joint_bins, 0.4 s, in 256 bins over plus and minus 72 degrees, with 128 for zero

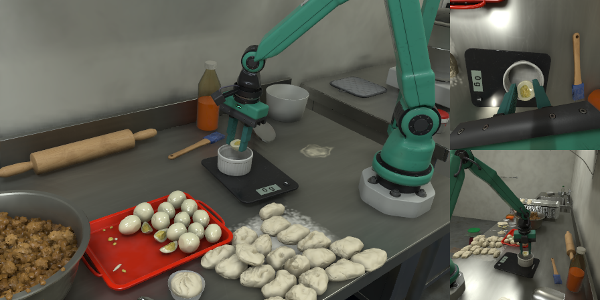R joints 2 17 120 37 -58, 402 -13 90, 10 0 -99, 83 -55 9, 32. Camera 325 1003 619, 9 -87 -48, -99 -14 7

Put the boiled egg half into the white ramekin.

128 135 129 120 128 72
